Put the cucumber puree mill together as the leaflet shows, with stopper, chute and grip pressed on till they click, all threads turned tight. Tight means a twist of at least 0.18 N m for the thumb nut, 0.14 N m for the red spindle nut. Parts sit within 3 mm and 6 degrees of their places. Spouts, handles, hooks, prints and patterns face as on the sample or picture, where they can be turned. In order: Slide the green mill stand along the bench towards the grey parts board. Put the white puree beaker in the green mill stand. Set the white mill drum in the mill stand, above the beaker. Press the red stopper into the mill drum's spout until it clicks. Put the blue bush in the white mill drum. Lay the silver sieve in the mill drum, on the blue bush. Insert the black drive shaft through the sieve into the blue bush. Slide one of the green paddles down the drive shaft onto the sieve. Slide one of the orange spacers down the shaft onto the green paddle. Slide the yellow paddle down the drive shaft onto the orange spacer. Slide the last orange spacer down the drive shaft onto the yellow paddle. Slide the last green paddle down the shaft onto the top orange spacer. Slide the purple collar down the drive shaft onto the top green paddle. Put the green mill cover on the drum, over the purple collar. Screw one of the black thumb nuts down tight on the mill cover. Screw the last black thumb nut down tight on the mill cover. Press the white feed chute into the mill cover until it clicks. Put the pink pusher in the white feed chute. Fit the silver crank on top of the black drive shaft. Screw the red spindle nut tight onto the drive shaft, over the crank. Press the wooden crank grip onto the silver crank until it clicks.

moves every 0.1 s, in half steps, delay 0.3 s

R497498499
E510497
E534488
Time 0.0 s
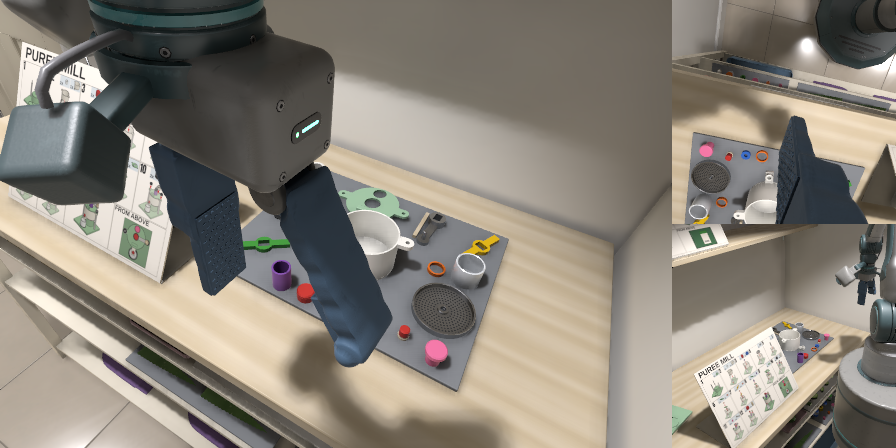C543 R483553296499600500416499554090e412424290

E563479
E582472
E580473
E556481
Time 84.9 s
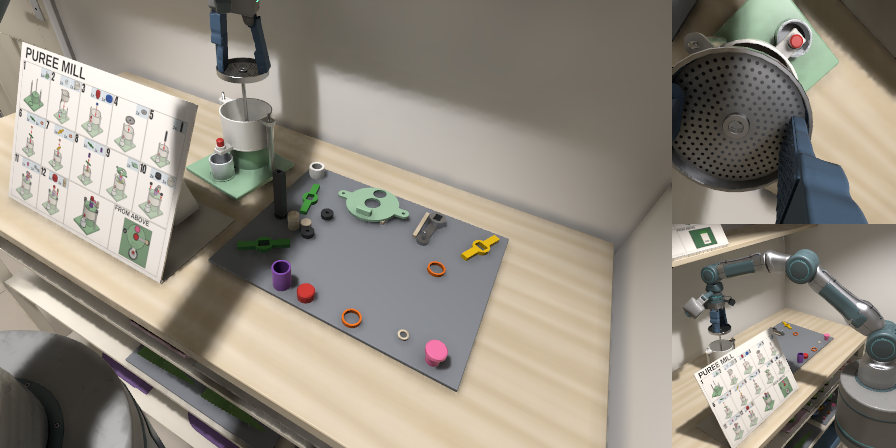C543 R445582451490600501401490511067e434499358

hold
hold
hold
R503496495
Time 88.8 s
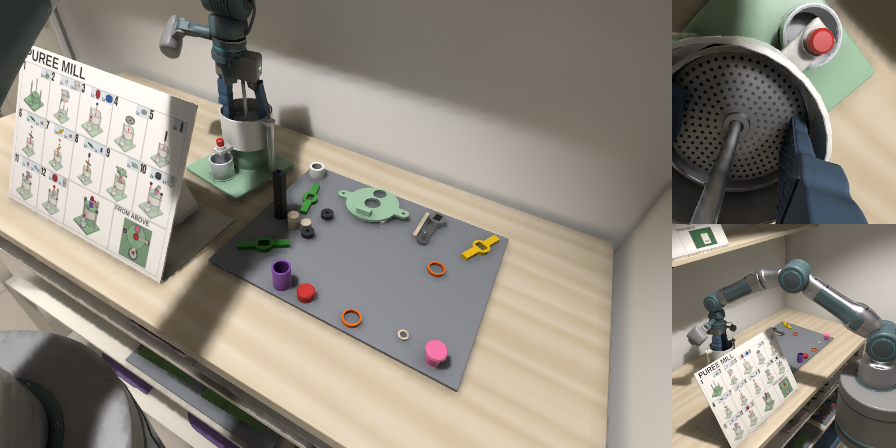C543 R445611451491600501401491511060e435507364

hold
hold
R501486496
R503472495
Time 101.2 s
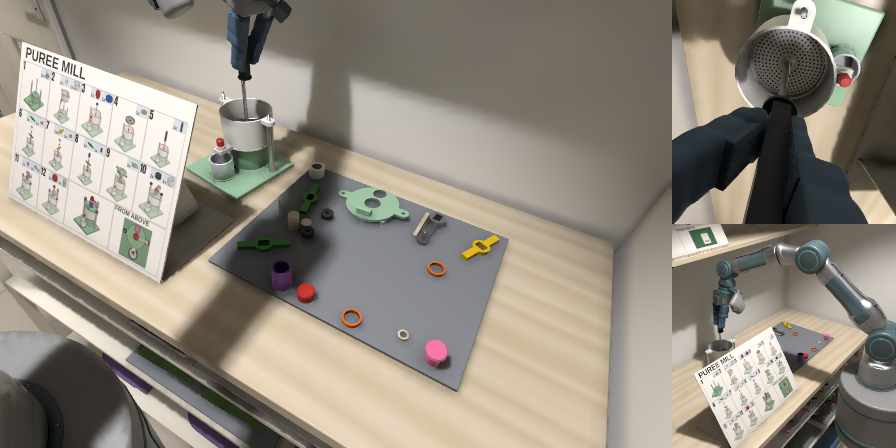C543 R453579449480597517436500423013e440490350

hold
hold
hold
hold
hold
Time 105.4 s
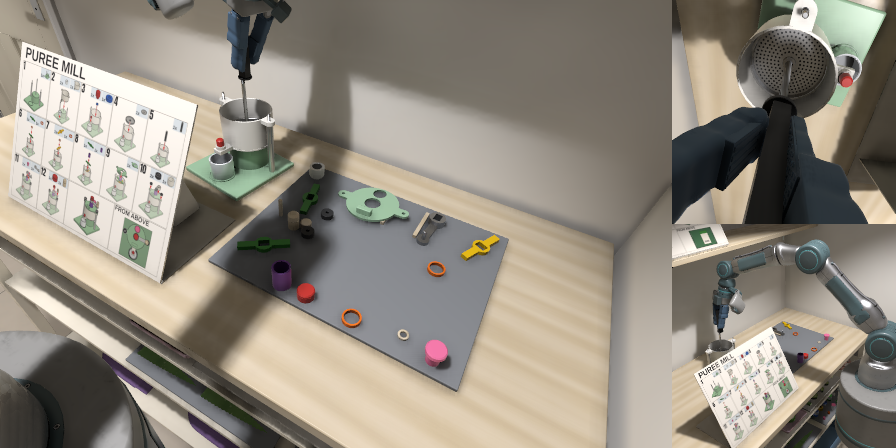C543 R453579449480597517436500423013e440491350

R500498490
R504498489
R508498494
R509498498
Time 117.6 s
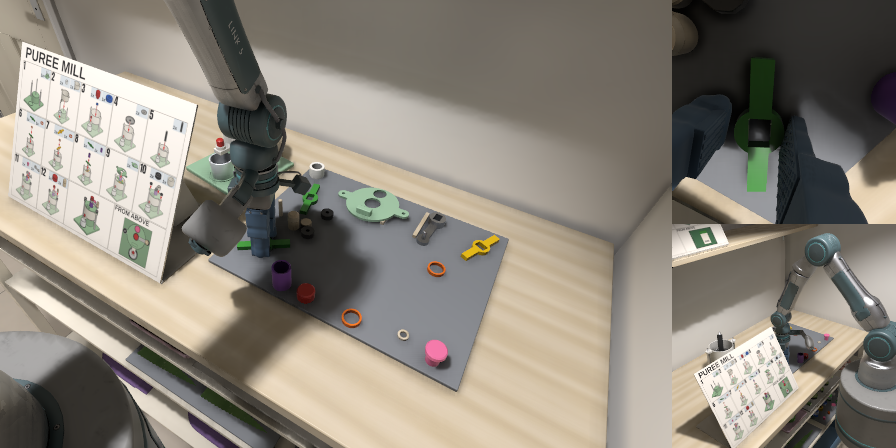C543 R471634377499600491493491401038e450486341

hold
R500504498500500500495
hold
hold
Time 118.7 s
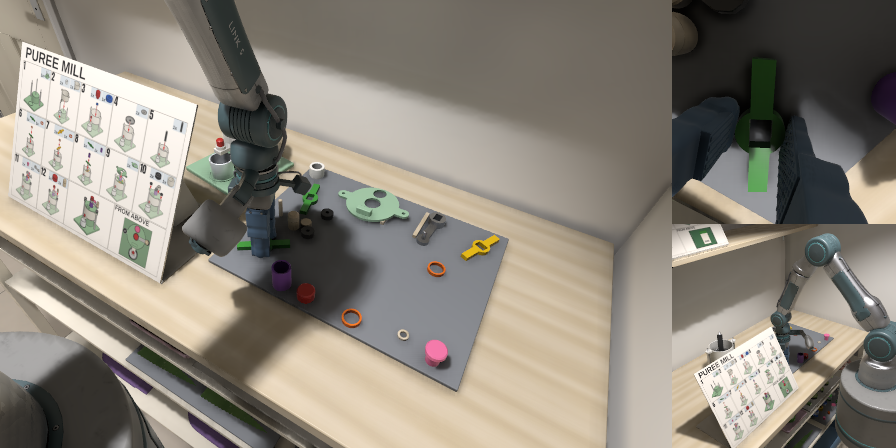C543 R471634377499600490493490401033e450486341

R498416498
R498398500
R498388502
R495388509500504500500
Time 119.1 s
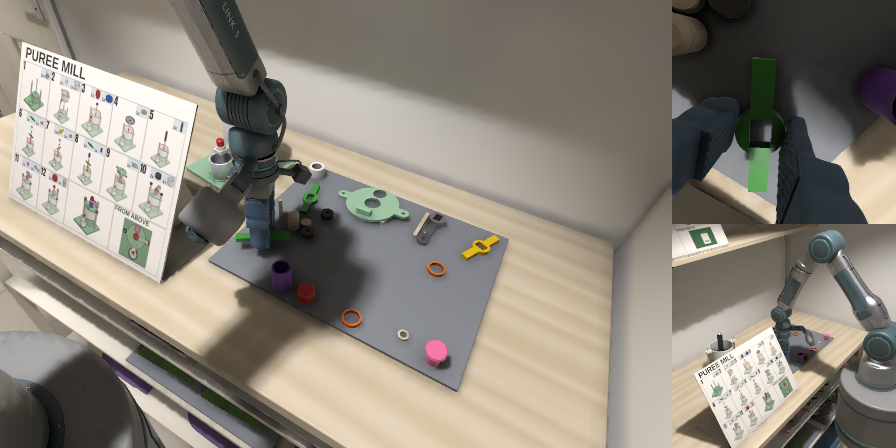C543 R471625377499600491493491401033e446479334

R492392525500510500500
R488398542498514500500
R482414562498520500500
R476432581500526502500
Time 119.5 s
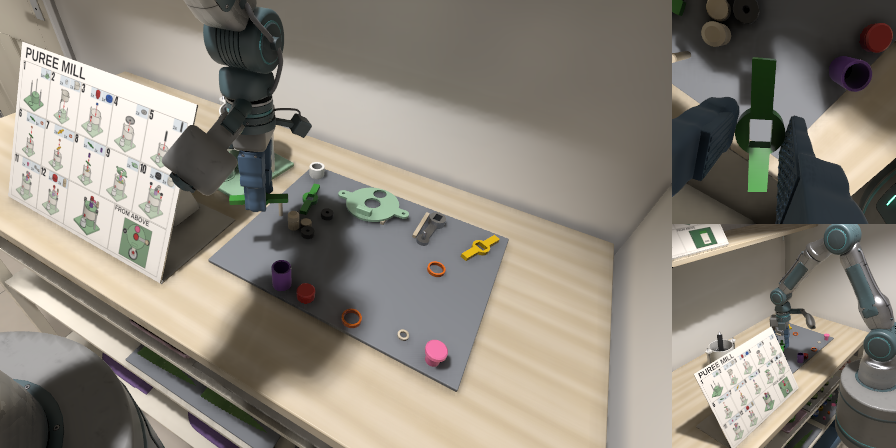C543 R470602378499600491491491401033e439470321

R471454596500530502500
R470468604503532501500
R468482606502534499500
R469490606503534501500
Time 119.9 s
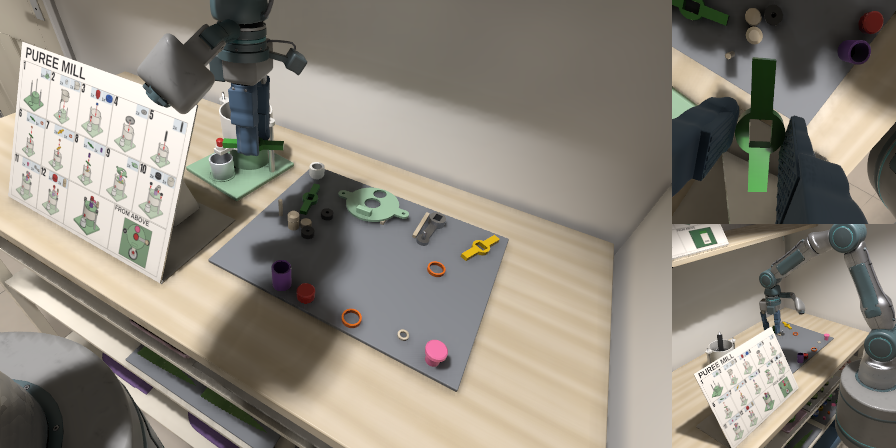C543 R466585393498599490476490404033e437472325

R469496607503534501500
R469498606503534501500
R467498606503536500500
R470498604503534500500
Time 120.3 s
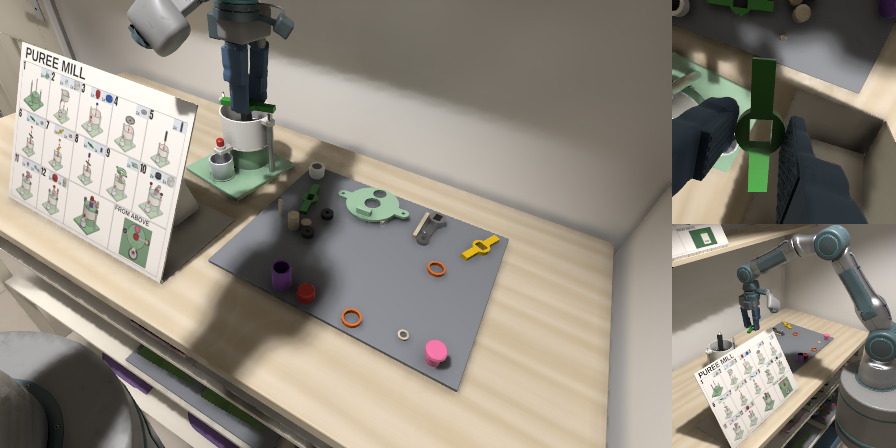C543 R459582416495599491453490413033e436481339

R474500592503530500500
R478502575503524500500
R486506546503516500500
R495510522502508501500
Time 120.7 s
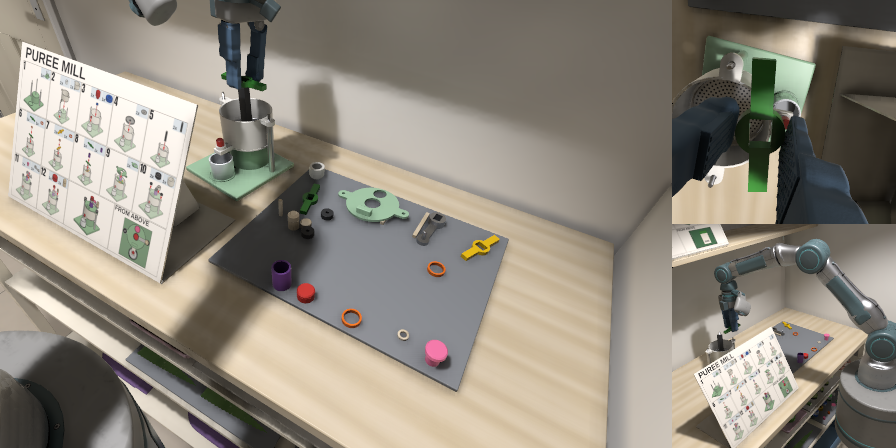C543 R453582438494599492432490427033e436494355

R501508506
hold
hold
R500496497
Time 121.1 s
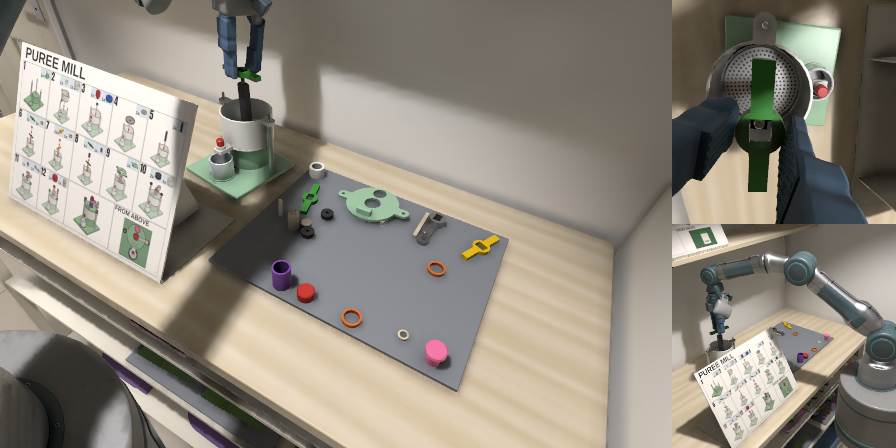C543 R450584448493600493425490435033e436501360

hold
R501502496500502500500
R501504496
R501506496
R501508496
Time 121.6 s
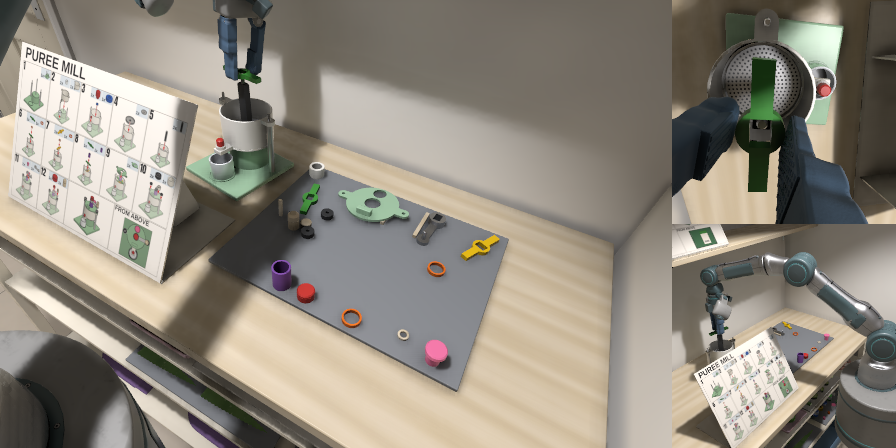C543 R450584448493600494425490435033e436501360

R501508496
R500508497
R500508497
R501508496
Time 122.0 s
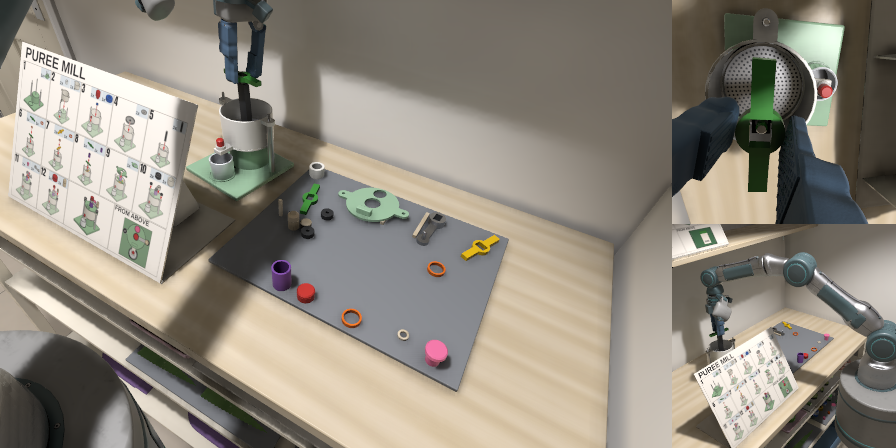C543 R450586448493600494424490435033e436501360

R501506496
R500506497
hold
hold
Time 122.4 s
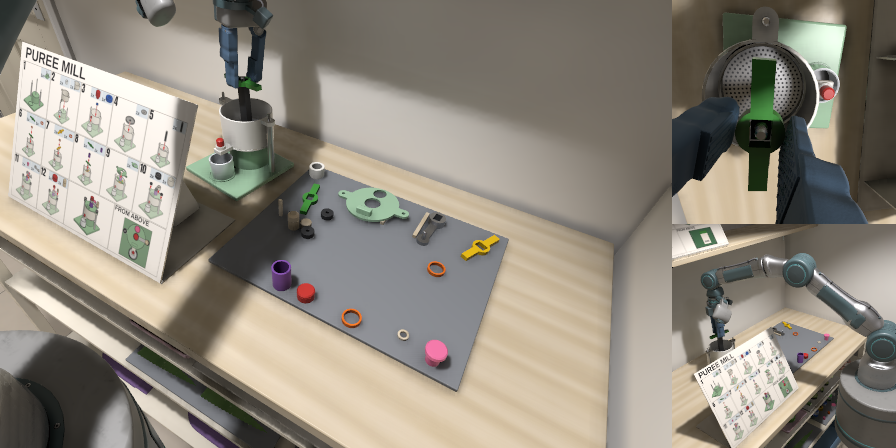C543 R450588448493600493424490435033e436502360

hold
R500508497
R500520497501500498500
R500540497
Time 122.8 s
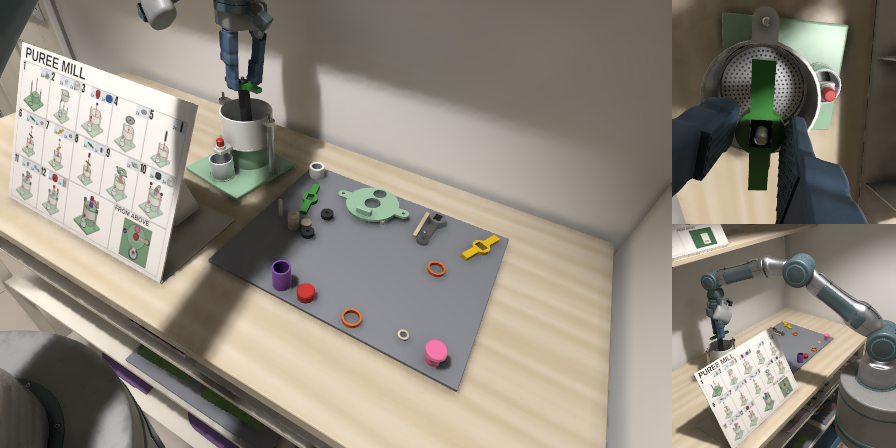C543 R450589448493600493424490435033e436502361

R500552497503500500500
R502562497503500500500
R502560497
R501554496502500497500
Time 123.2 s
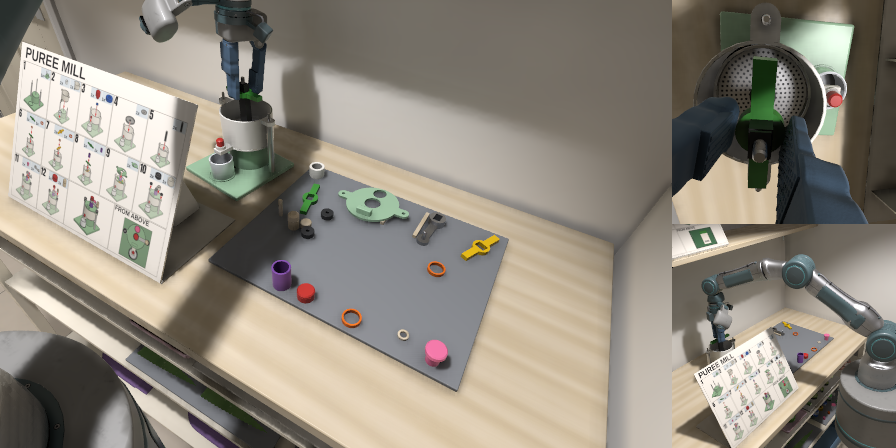C543 R450597448493600494424491435033e436504362

R501544496
R501528496
R501518496500500500510
R501506498500500500504
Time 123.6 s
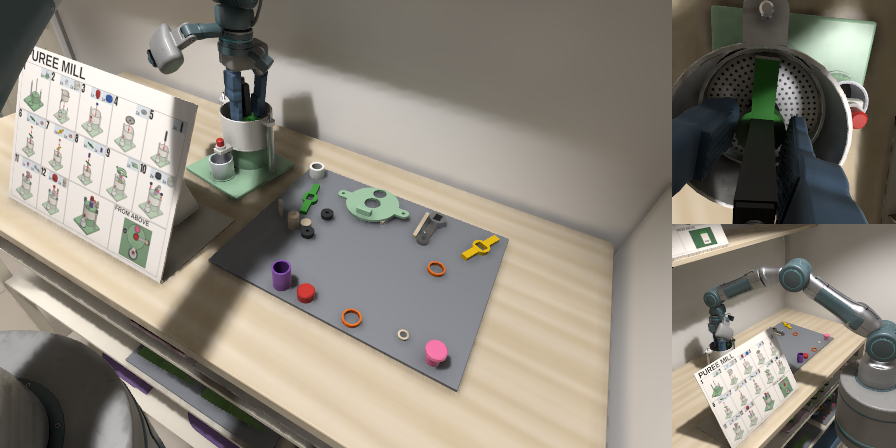C543 R450610448495600495424493435033e436507364

hold
hold
hold
hold
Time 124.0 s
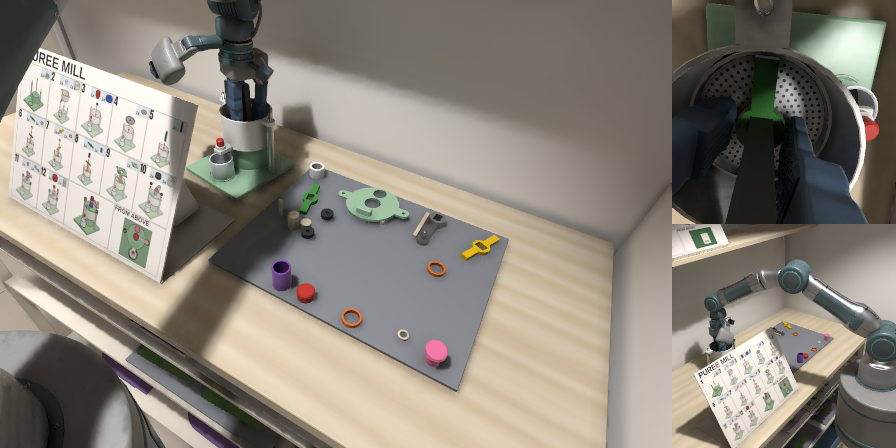C543 R450612448495600495424493435043e436508365

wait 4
R501496496
hold
hold
R501498496
hold
R501494496
R500486497
R498474496
R498450496
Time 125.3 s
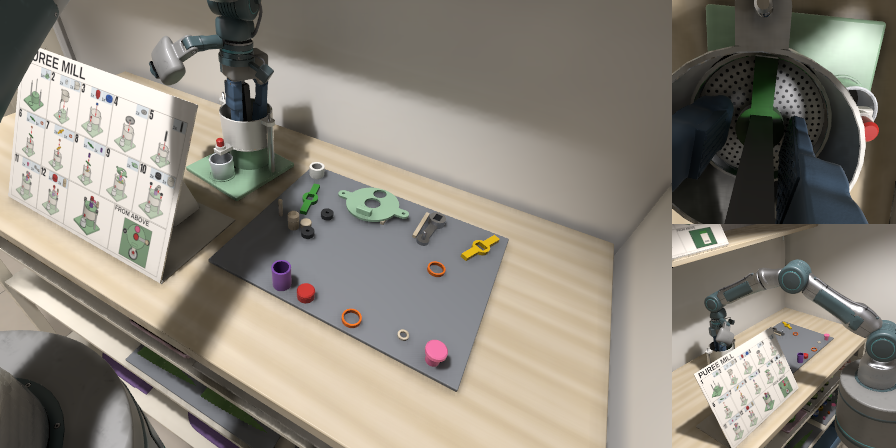C543 R450612448495600495424493435037e436508365

R499426494
R501408496
R502406494
R503418492
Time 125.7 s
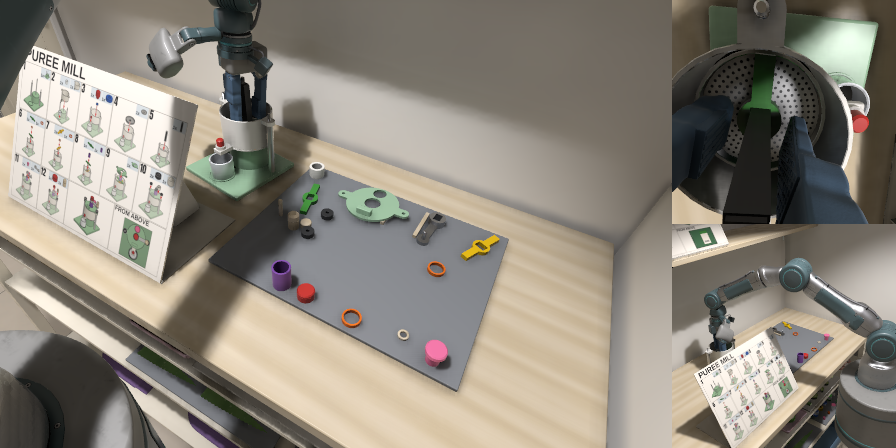C543 R450605447495600495424493435037e435504362

R505438486
R517466465
R529488442499498502500
R542502419
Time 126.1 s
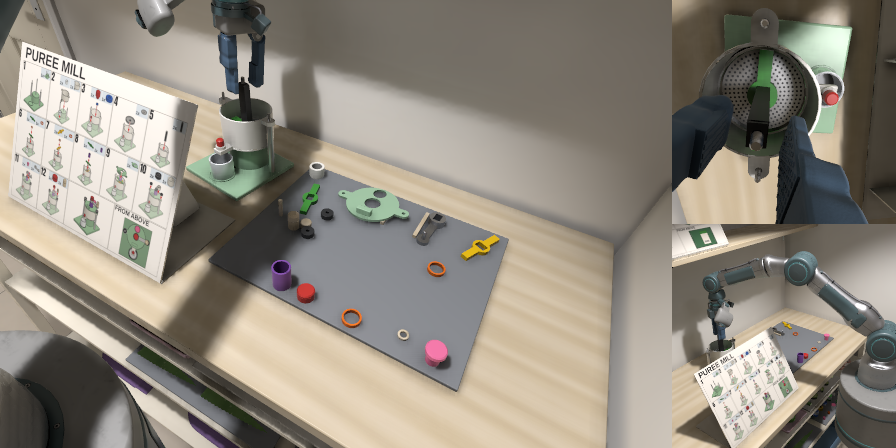C543 R450587447495600496424493435037e435498358

R549506406499498502500
R554506400499496502500
R552506399
R552506401497498500500
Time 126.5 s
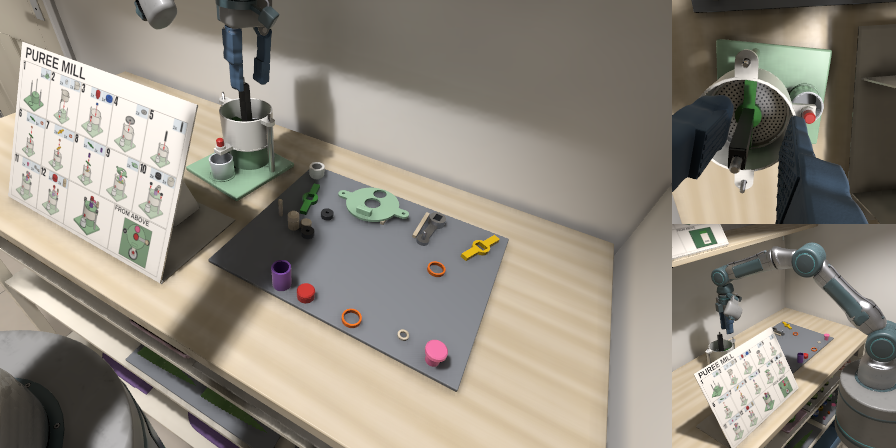C543 R457585434494600495425492434037e438488348

R551506400497496500500
R551506400
R551506400
R552506401497498500500
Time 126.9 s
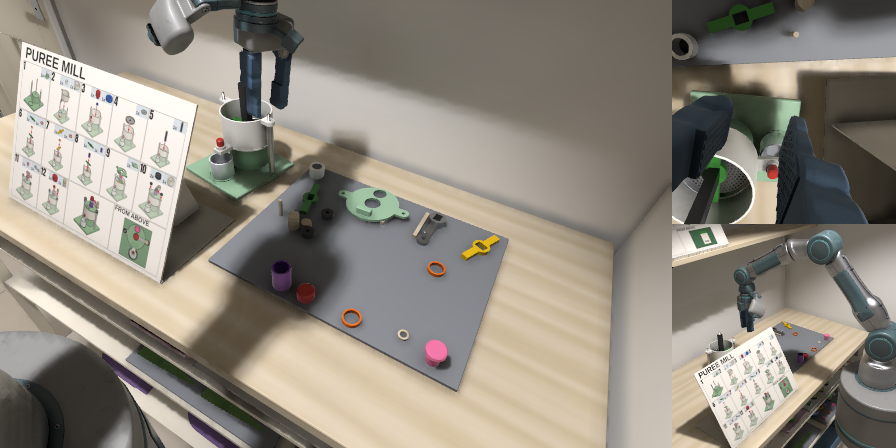C543 R468587413493600495427491433037e442479335

R552508401497496500500
R552508401497496500500
R553506401497496500500
R551506402
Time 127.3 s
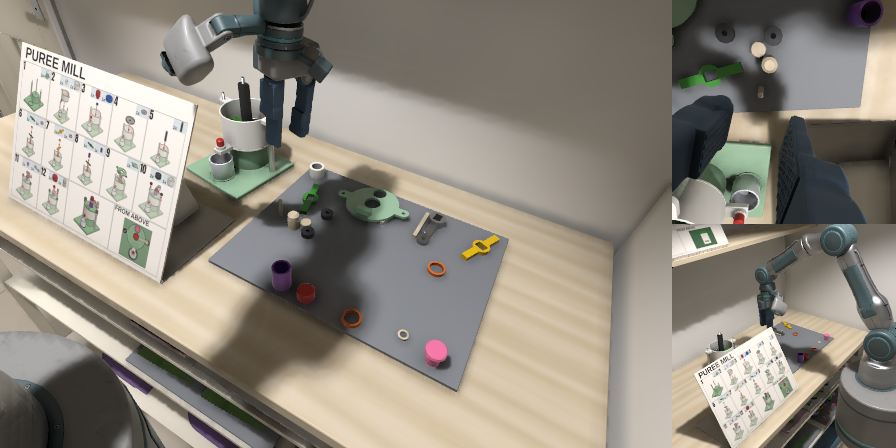C543 R479589392492600494428490431037e445473324

R551508402497498500500
R550512401497498500500
R550520403497496500500
R548534409
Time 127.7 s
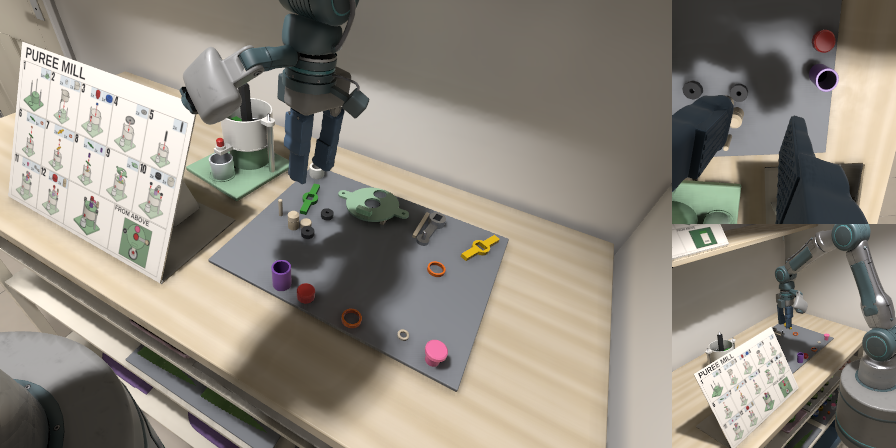C543 R491591371492599493430490429037e448470314

R545550417
R535562432498498499500
R526570448
R517576462497498500500
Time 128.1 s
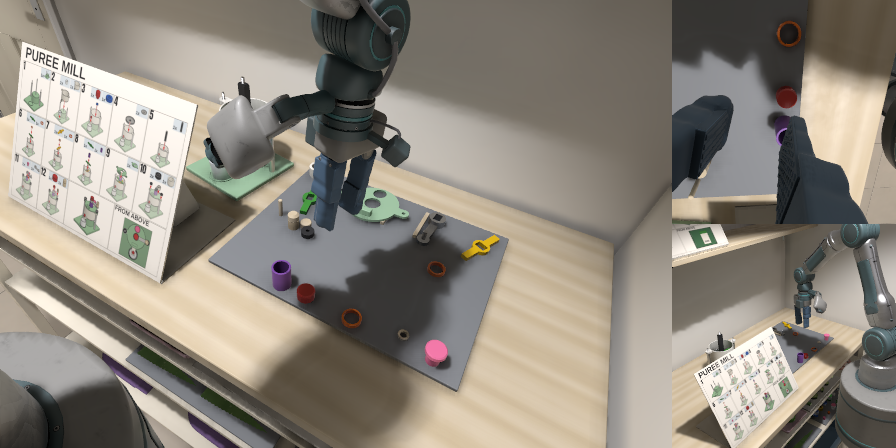C543 R501597352491599493432488428037e454470309

R512580474
R507582485
R502578491
R498558496
